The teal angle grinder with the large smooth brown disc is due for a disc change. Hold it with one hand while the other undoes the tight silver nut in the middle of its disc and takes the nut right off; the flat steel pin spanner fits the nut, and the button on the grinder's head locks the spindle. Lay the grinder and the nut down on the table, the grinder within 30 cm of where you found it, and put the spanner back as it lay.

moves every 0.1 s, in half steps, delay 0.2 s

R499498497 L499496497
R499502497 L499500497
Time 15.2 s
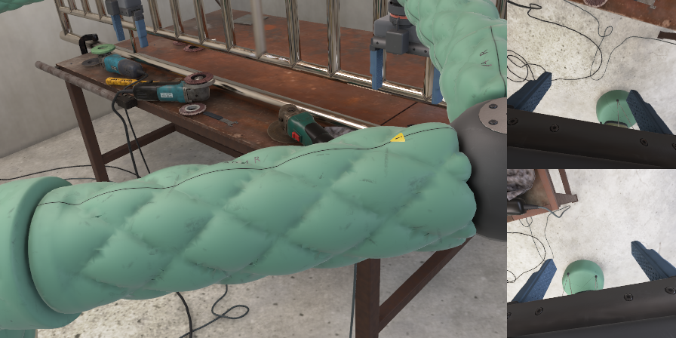C532 R560603458500600500569500428110e546565332 L407606593500600500569500428110e287568553

R499512497e501520514 L499510497e516516504
R500526496e501534514 L500524496e516530504
R502538496e501546514 L499536497e518542505
R501546498e501550514 L501544498e515546506
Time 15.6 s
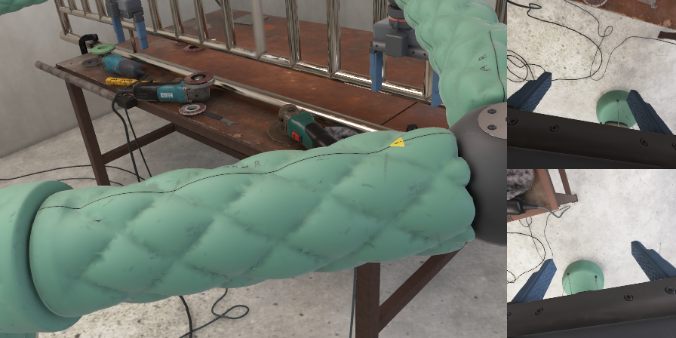C532 R560607458500600500569500428110e546568333 L407609593500600500569500428110e287571553

R499548497e502548513 L499546497e516542504
R499540497e501544512 L500540496e513542505
R499532497e500540513 L500532496e515540506
R499532497e501542514 L499530497e516538504
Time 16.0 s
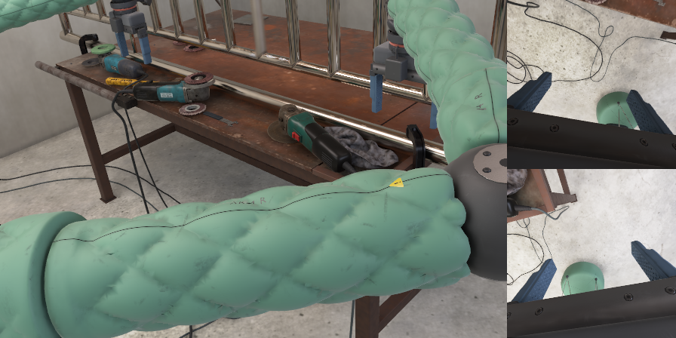C532 R560617458500600500569500428110e546578332 L407619593500600500569500428110e287581553

R499536497e501544514 L499534497e516540504
R499536497e500544513 L501536498e515540506
R499538497e500546513 L501538498e515544506
R499540497e500548513 L499538497e513546505
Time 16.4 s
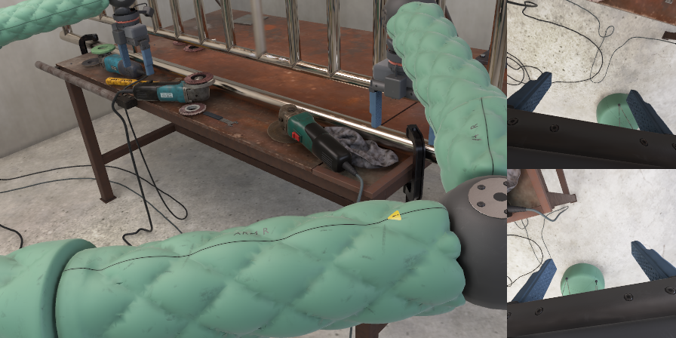C532 R560625458500600500569500428110e546586333 L407628593500600500569500428110e287589553

R499540497e500548513 L499538497e513544505
R500538496e500548513 L499536497e515544506
R502528496e500542513 L500524496e516540504
R501516498e501528514 L500514496e514528503
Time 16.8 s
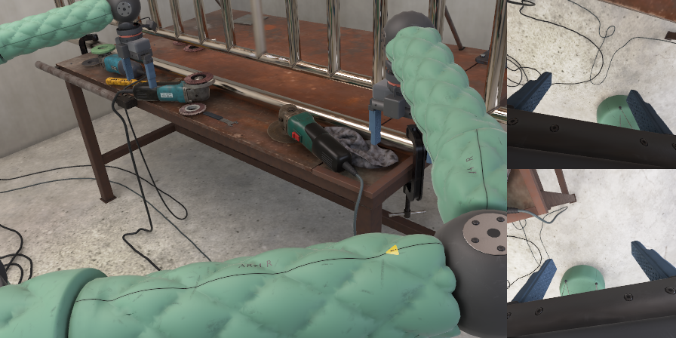C532 R560634458500600500569500428110e546595333 L407637593500600500569500428110e288598553

hold
hold
hold
hold
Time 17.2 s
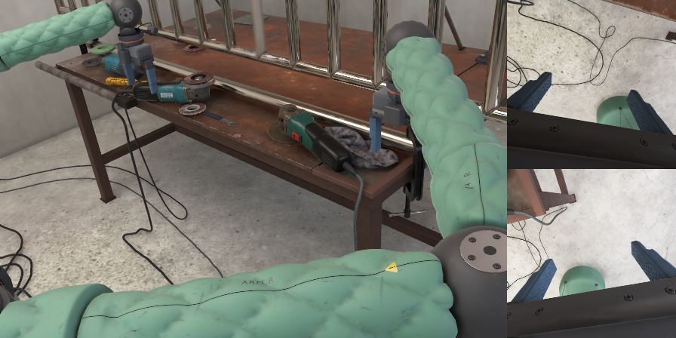C532 R560636458500600500569500428110e546598333 L407639593500600500569500428110e288601553

hold
hold
Le517518507
Le520528509
R499498497 Le520532509
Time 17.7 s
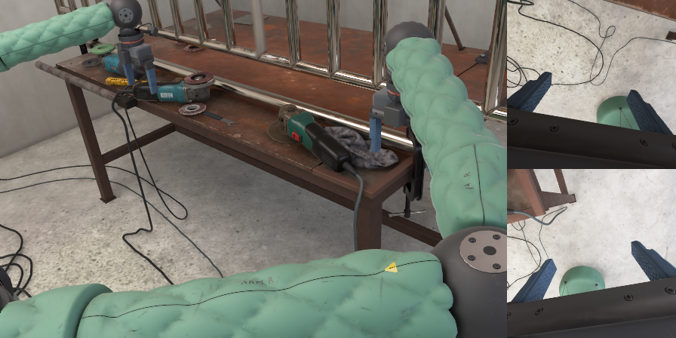C532 R560636458500600500569500428110e546598333 L407639593500600500569500428110e288603553

Le519530508
Le517532507
Re501504512 Le520530506
hold
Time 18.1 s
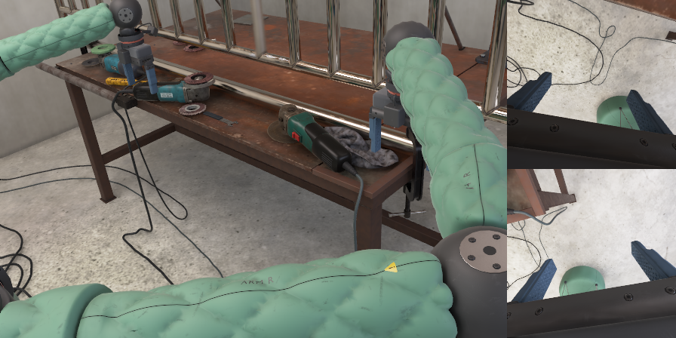C532 R560636458500600500569500428110e546598333 L407639593500600500569500428110e289609554

hold
hold
R497496496504500505485 L514496491502496501490
R498494495510502507500 L531496485503490499500
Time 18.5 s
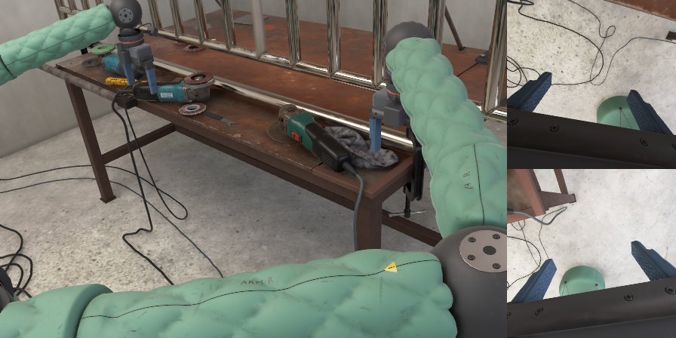C532 R560637458500600500569500428110e546598333 L407639593500600500569500428110e289611554

R497494492515504515500 L555498473503482499500
R496492491521504520500 L573500464503474499500
R496488491525504525500 L589500459503470499500
R494488490527504526500 L593500456504468500500
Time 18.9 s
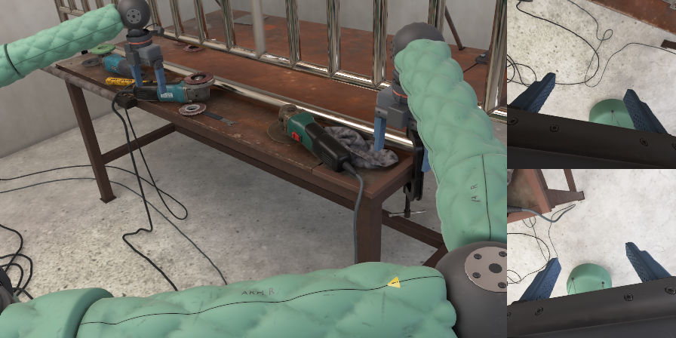C532 R559636457490599510567514427095e546601327 L418639588500600502578501437100e298611556

R494488490527504526500 L591500456504468500500
R494486490527504526500 L594500455505468498500
R494484490527504526500 L592500458505468498500
R494484490527504526500e496528469 L594500455504468497500e602498504
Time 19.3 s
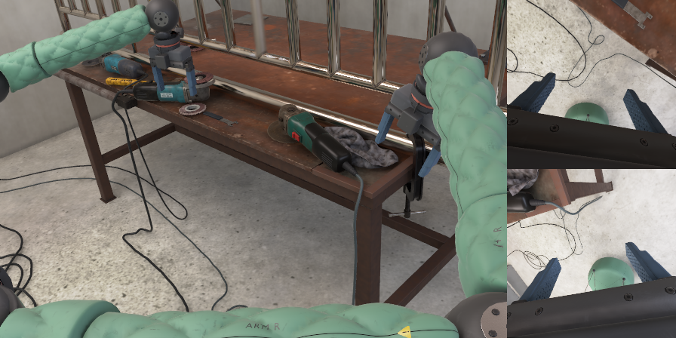C532 R558633455472591530559541431095e546608318 L438640579499600505591503458100e316612559

R496484491527504526500 L590500457503468499500e599492500
R493482492527504526500 L592500458503468499500
R494484490527506526500 L593500456505468498500
R494484490527506526500 L591502456505468498500
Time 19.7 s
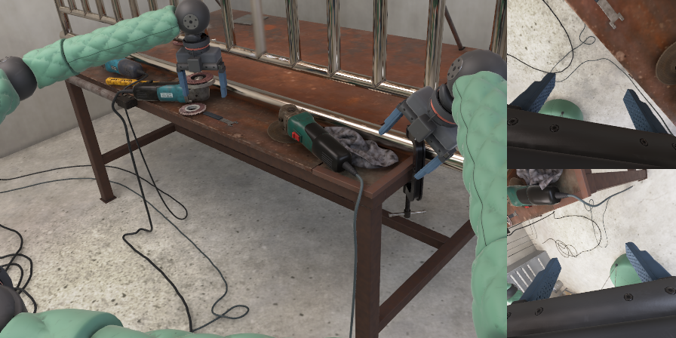C532 R557630453457576548547565440095e544614308 L459641570498600507598503482100e336610559

R494480490527504526500 L591500456504468497500
R495480493527504526500 L590500457504468497500e608498480
R496480491527504526500 L589500461505468498500e608494476
R497480489527504526500 L590500459505468498500e611498470
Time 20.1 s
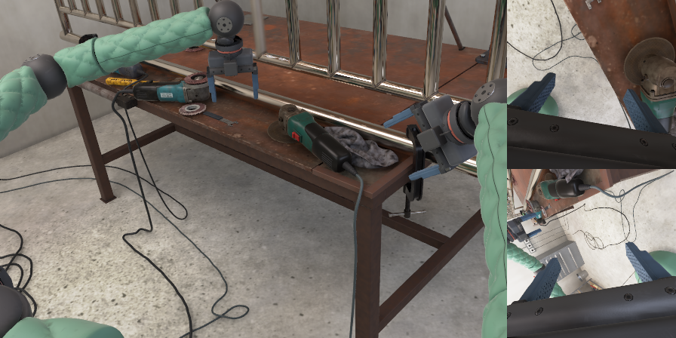C532 R557627452446555564530583453095e542621300 L480642560497600509600502507100e357610556

R497480489527504526500 L590500457504468497500e606500466
R497482489527504526500 L589502459503470499500
R496478491527504526500e491548491 L586500462504470500500
R497478489527506526500e488568496 L576500463505472498500
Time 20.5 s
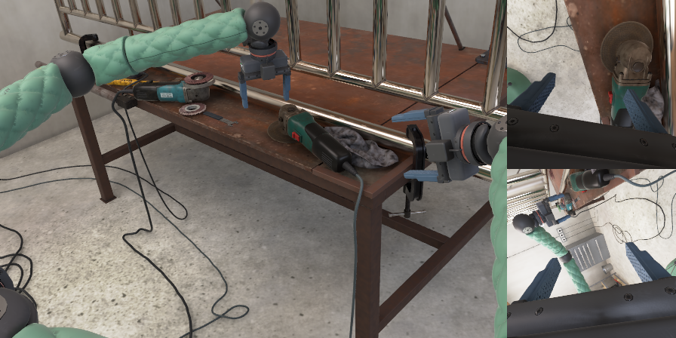C532 R557624449440530574512595471095e540628294 L501642551494599511595502531100e378608550

R495480488527506526500e486584501 L558498472504480497500
R496480486525504525500e485588508 L534498482501488498500
R497480489526502523500e485584512 L515500492501494498500
R498482490525504522500e484580514
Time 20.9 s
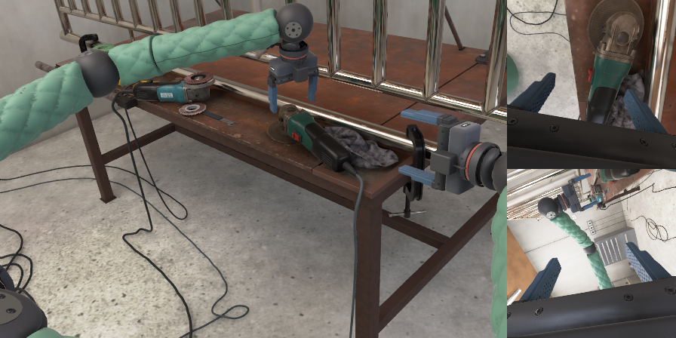C532 R557620447440503580492599490095e536643291 L514643545493599513589501546100e392607543

R498486490518504517500e485568515
R498490492512502511500e489552517
R497492496506500506500 L498496499
hold
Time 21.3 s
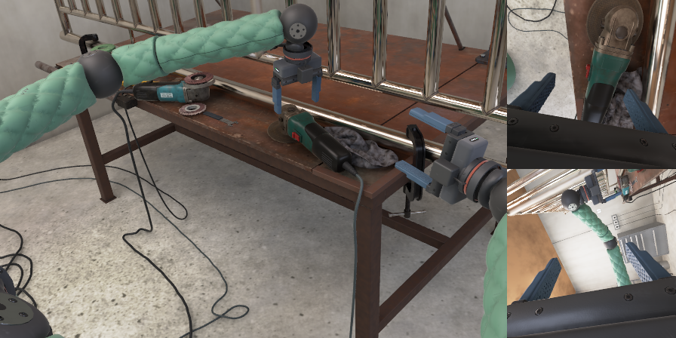C532 R557617444443485581480598504095e532655290 L515643545493599513589500546100e393607543

hold
hold
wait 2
R496494500 L496494500
R493492501 L493494501
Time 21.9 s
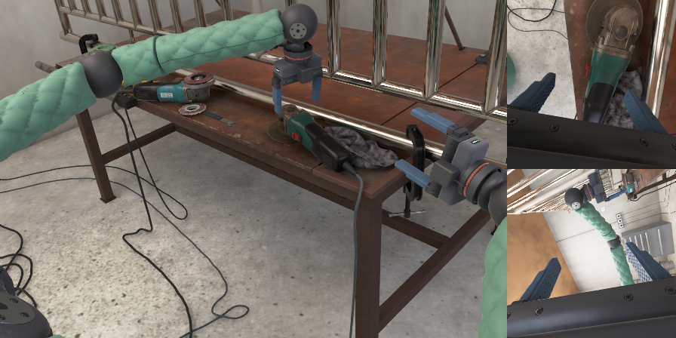C532 R557617444443483580479598505095e532656291 L515643545493599513589500546100e393607543

L494494499
hold
hold
R497498501 L497498501
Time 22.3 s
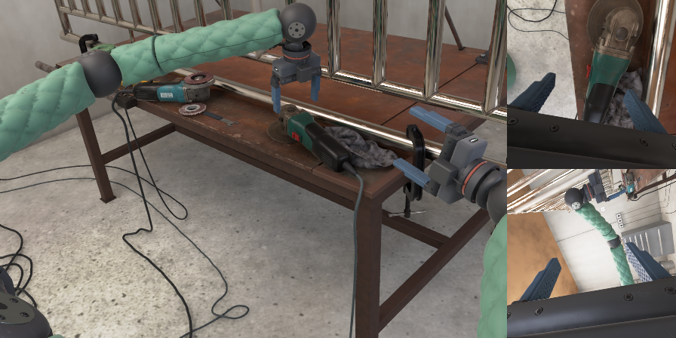C532 R557616444443483580479598505095e532656291 L514642545493599513589500546100e392607543

L496500503500500500492
L500508509
L505518516
L510534528
L513548536
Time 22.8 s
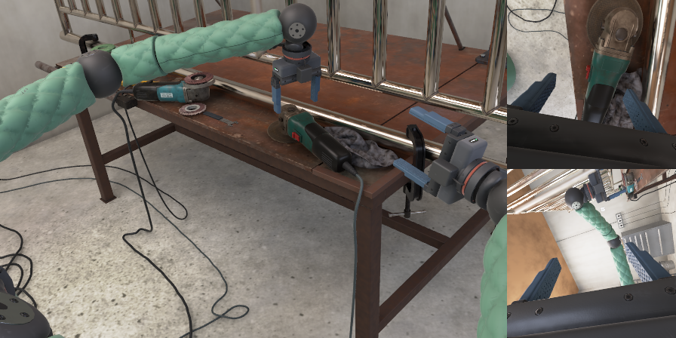C532 R557617445443483580479598505095e532656291 L515644546493599513589500546092e393608543

L510560537
L507564533
L499566522e514536491
L497564514e511534492
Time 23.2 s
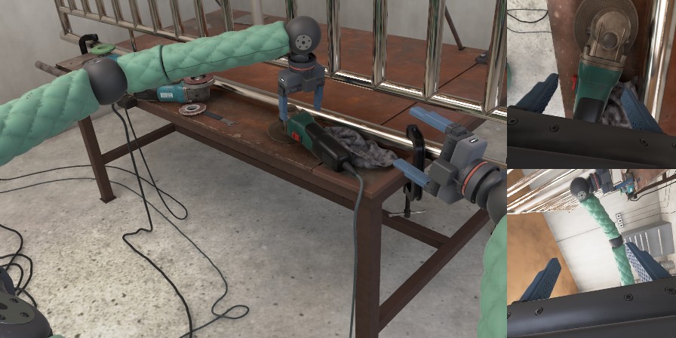C532 R557617445443483580479598505095e532656291 L518656553493599513589501546092e395614542

L494554508e508534493
L494542506e514530491
L495526504e514520491
L497512501
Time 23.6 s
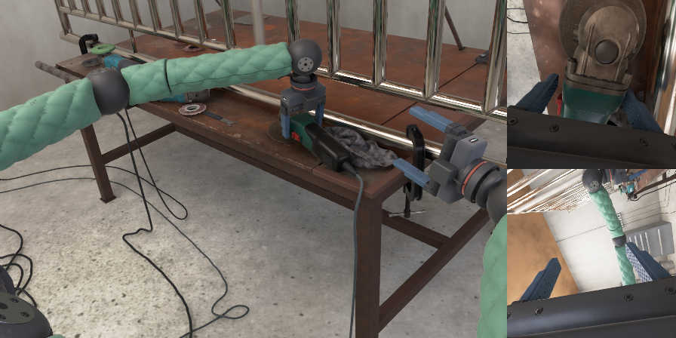C532 R557617445443483580479598505095e532656291 L517669556493599513589500546092e394620542

hold
hold
L497496501500498500460
L497498501500498500460
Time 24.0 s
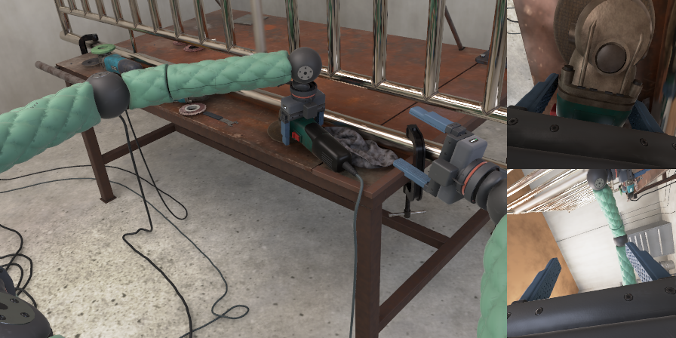C532 R557617445443483580479598505095e532656291 L517672557493599513589500546092e394621542

L496498498498500499460
L496496498498500499460
L497496501500500500490
L497496501500500500490
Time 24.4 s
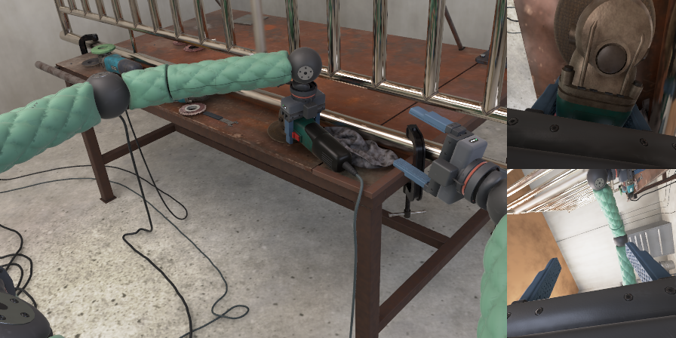C532 R557617445443483580479598505095e532656291 L517672557493599513588500547069e394621542

L497496501500500500490
hold
hold
hold
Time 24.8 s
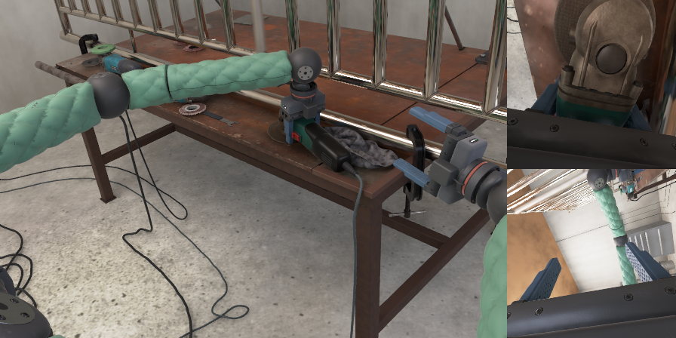C532 R557617445443483580479598505095e532656291 L517672557493599513588501547069e394621542

L495494497
L491490495503500499500
L485482490506500501500
L481476488510500503500
L486470488512502499500
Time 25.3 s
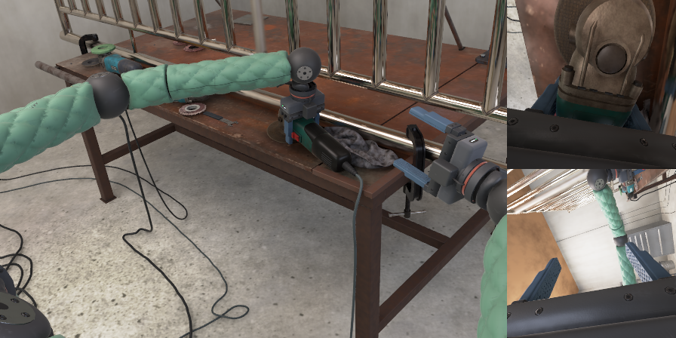C532 R557617445443483580479598505095e532656291 L516672556493599513588500548070e392621543

L489468490514506491500
L494472494517508482500
L499466497518510474500
L503468499518510471500e465504515
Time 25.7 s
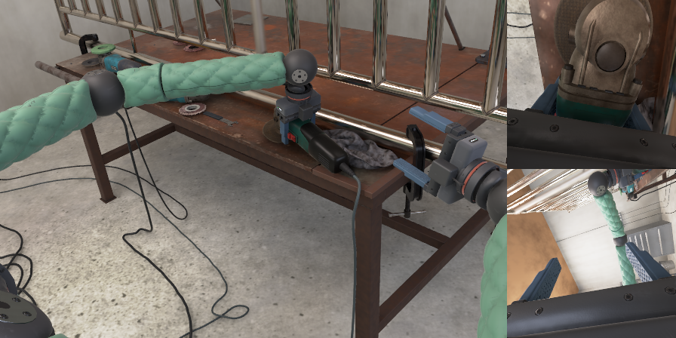C532 R557617445443483580479598505095e532656291 L514670555497597523588492546069e387619546

L503472499519510469500e465504515
L502476501520510467500e460512515
L503476499519510469500e464518513
L501476498517510468500e467518512
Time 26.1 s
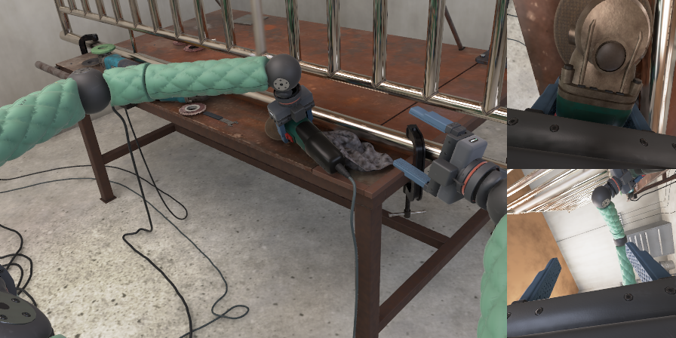C532 R557617445443483580479598505095e532656291 L515667555519591537587467536069e377620550

L501480498516512470500e462522512
L501476498514516469500e460524511
L499476497510518469500e460522511
L498476495508520468500e459528510
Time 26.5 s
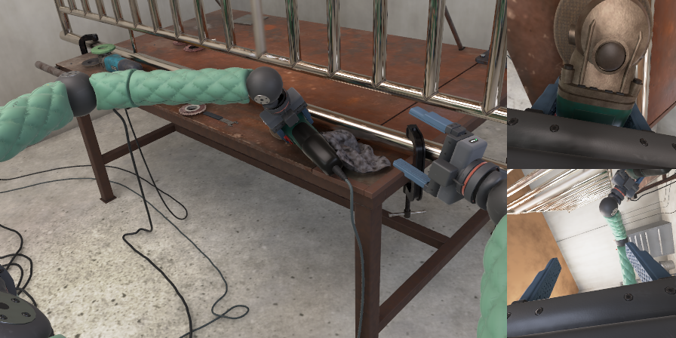C532 R557617445443483580479598505095e532656291 L516666555541579546580445523069e367623553

L498476495508522468500e460532508
R496496500 L497476494504522471500e453530507
R494500503e499524524 L493476492499524472500e456528506
R485508515e496546537 L491474491494528477500e459518505
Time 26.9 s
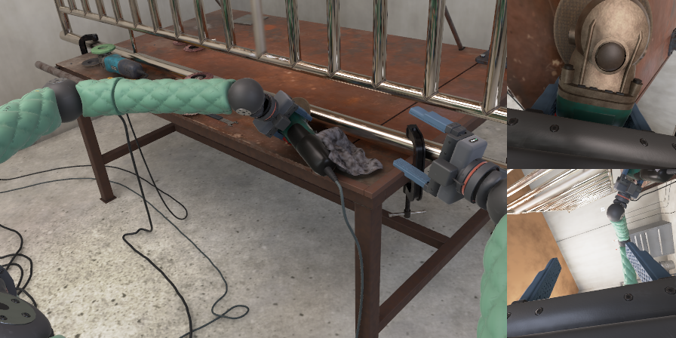C532 R557617445443483580479598505095e532656291 L517664554564564543568427507069e355628556

R472522531e494560549 L489474492490530481500e459510505
R460532546e487580563 L487472491487530482500e463502505
R450542560e478602581 L485470490486532484500e468494506
R445548566e469612592 L484472492485532485500e471488503
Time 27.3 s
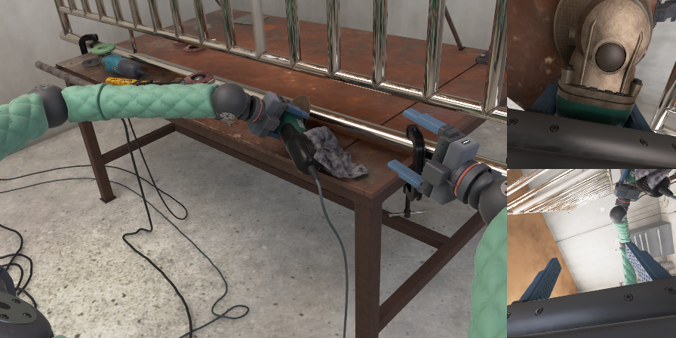C532 R553620449443484580479598505095e530667298 L515662552580555524557418497069e345630558

R443546565e469594585 L486470493485532485500e478484504
R446548564e475564568 L485474494486530484500e483498502
R446548564e484542557 L487474495486528484500e488538496
R446546564e487534554 L486478497486528484500e495580488
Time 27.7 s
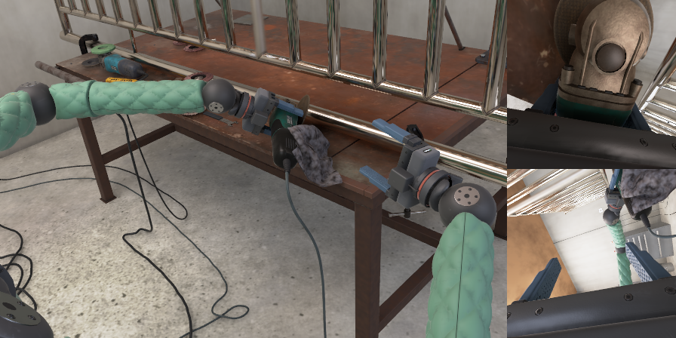C532 R541631464443483580479598505095e524686313 L513659550588548498548412492069e337628558

R446546564e484534555 L486480497486528484500
R445548566e483536559 L486480497484528483500
R442550567e480536559 L487478495484530483500e521610473
R446548564e480534559 L486482497486528484500
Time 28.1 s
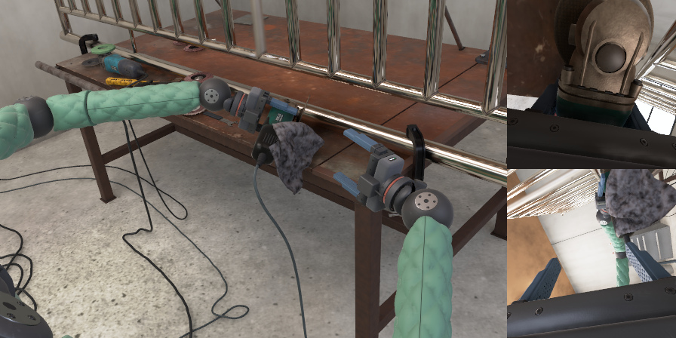C532 R530643478443483580479598505095e521693323 L510657549589537474536407491069e335644556

R448548565e479532561 L488480496485526485500
R448546565e477530560 L490480497488520489500
R448540563e477528560 L493482496491514491500
R450528560e482522560
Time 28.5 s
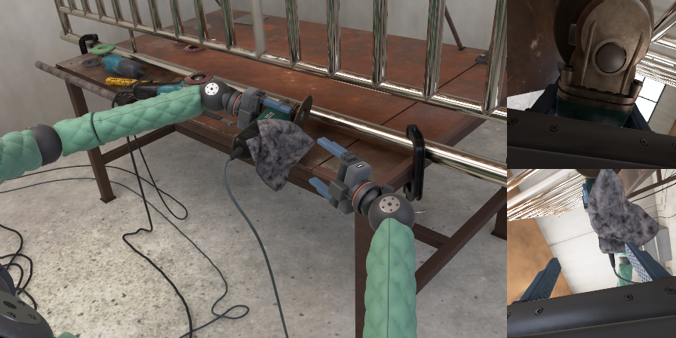C532 R518654493443483580479598505095e516700334 L507656548584525452524403493069e338660551

R455512555e487514559 L498486499
R459498551e491506556
R465490545e493500553 L498486499497500501500
R473490533e495500543
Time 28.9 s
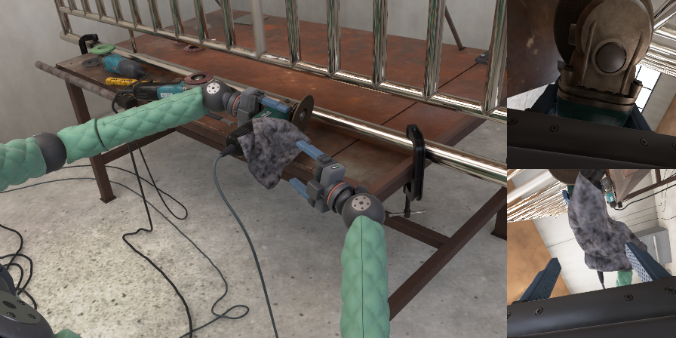C532 R508660507443483580479598505095e514703345 L507656548583521448521402494069e338662551

R483490520e498500530
R492494507e497502519 L497490496497500501500
Re495502513
R499496497 L499488497
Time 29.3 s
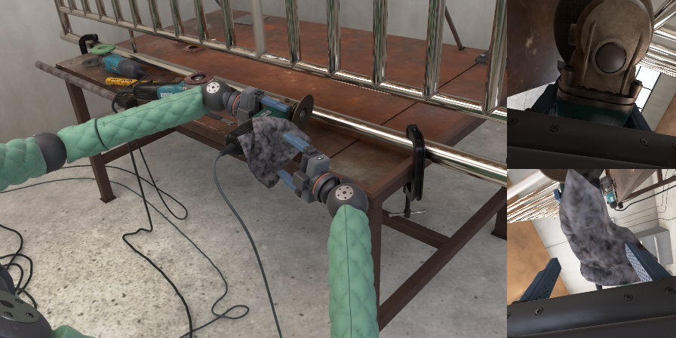C532 R503658514443484580479598505095e514702350 L507656548583521448521402495069e338661551

hold
hold
hold
R500496496 L500490496
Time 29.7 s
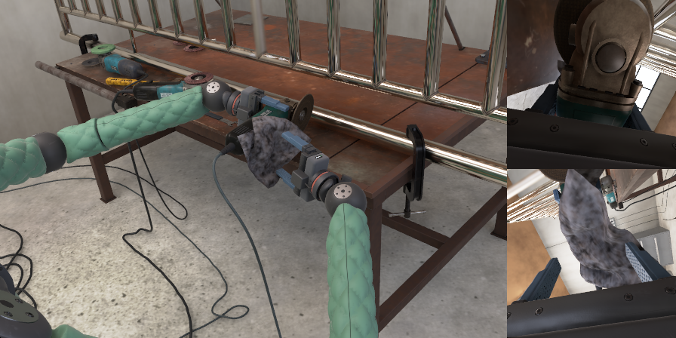C532 R503658514443484580479598505095e514702350 L507655548583521448521402495069e338661550

R504496493 L502490492
R504496493
L502488496
hold
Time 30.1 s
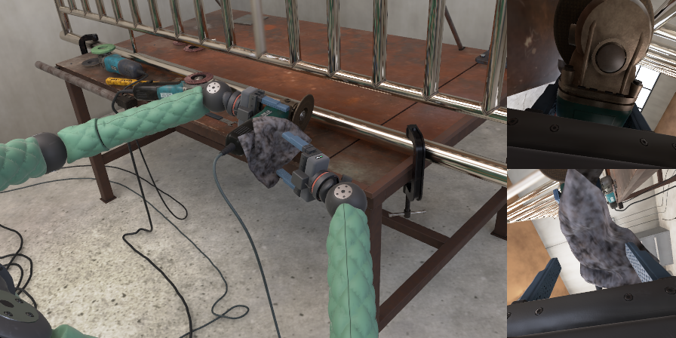C532 R503658513443484580479598505095e514702350 L507656547583521448521402495069e339662550

hold
hold
hold
hold
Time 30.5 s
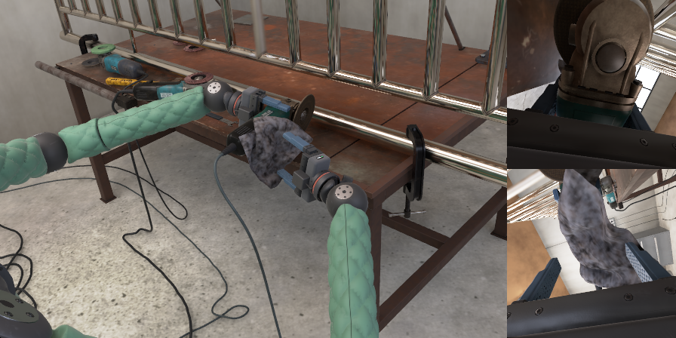C532 R503658513443484580479598505095e514702350 L508655547583521448521402495069e339661550

hold
hold
hold
hold
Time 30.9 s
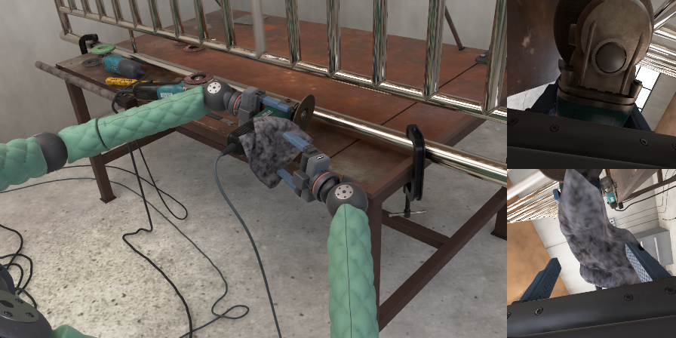C532 R503658513443484580479598505095e514702350 L508655547583521448521402495069e339661550

R494494506 L496492498
R487492516 L496496498
R475490530 L498498499497498501500
R466488543e493498551 L499500497
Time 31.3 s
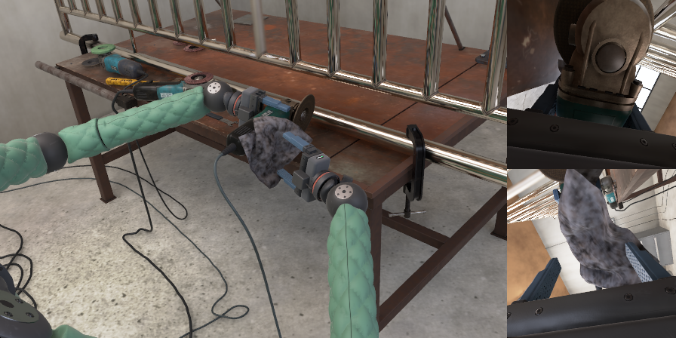C532 R502658515443484580479598505095e513702352 L507656548583521448521402495069e339662550

R462486550e492496557 L499500497500498500500
R460484554e490496562 L499498497500498500500
R459484553e488496561
R459484551e486494561
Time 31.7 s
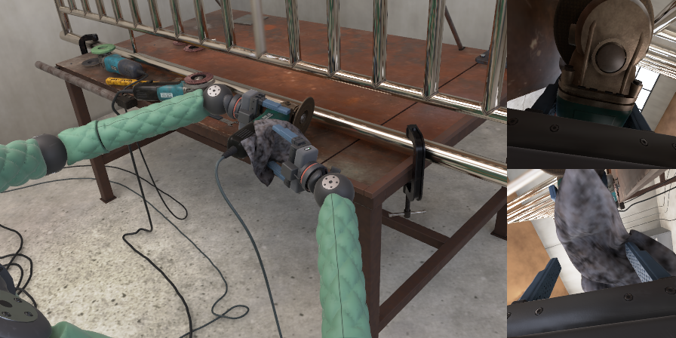C532 R495656525443484580479598505095e513701362 L508658548584521449521402495069e338663550

R466488543e485496553
R473488533e486498544
R483490520e489500533
R489492512e490500524
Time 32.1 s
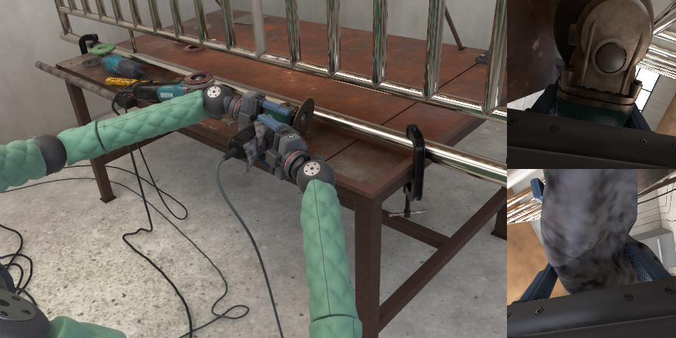C532 R487654536443484580479598505095e511700372 L507658548584521449521402495069e338663550

R495494504e492502516
Re493502512
hold
R499496497502500501460
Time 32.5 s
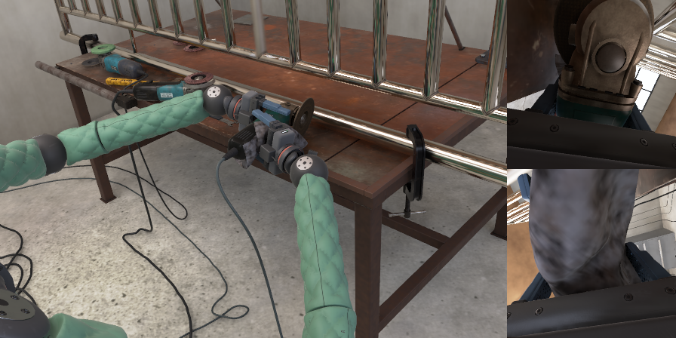C532 R485653538443484580479598505095e511699374 L507658548584521450521402495069e338663550

R499496497502500501460
R499496497500500500460
R499496497500500500490
R499494497500500500490
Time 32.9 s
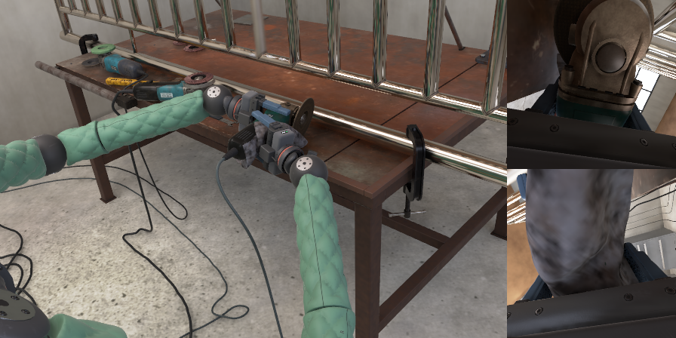C532 R485653538443483580479598505068e510699374 L507658548584521450521402495069e338663550

R499494497500500500490
R499496497500500500490
R500494496503500499490
R500494496503500499490
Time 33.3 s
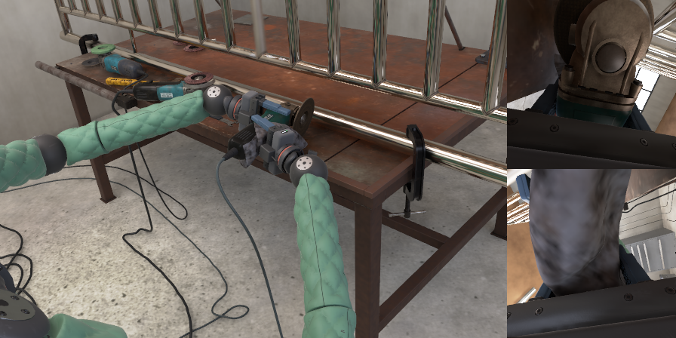C532 R485654539443484580478598505064e511699374 L508658548584521450522402495069e338663550

R499494497500500500490
hold
hold
hold
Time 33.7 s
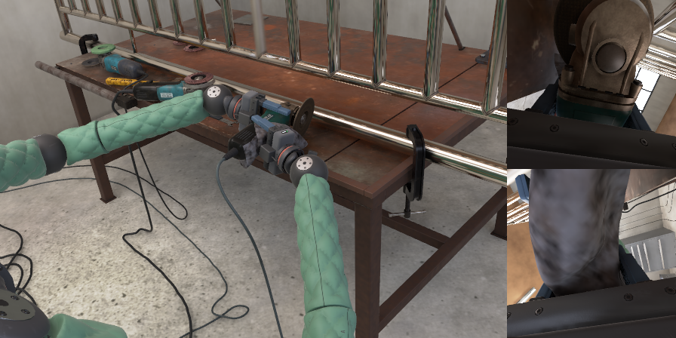C532 R485653538443484580479598504064e511699374 L508658548584521450522402495069e338663550

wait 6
L499496497500500500521
hold
hold
hold
hold
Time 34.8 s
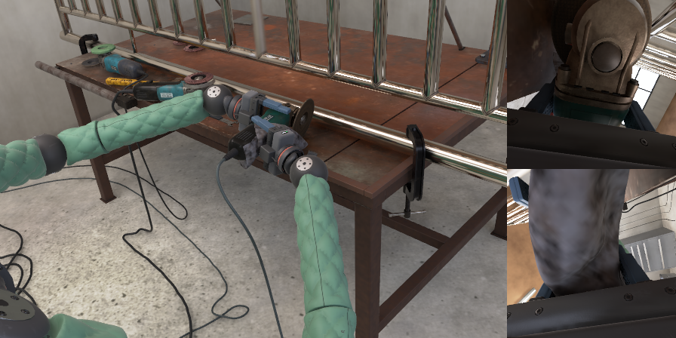C532 R485654538443484580479598504064e511699373 L507657548584521450521402495090e338662550

hold
hold
hold
L496496498
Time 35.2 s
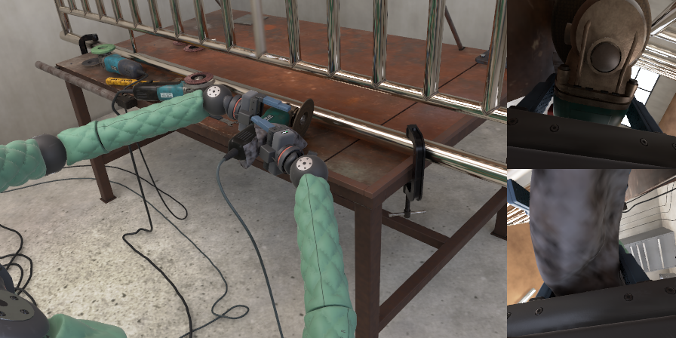C532 R485654538442484580478598504064e511699373 L507658548584521449522402495090e338663550

L493494501
R499490497 L483492507
L469488515
L455482526
R499490497 L443472531
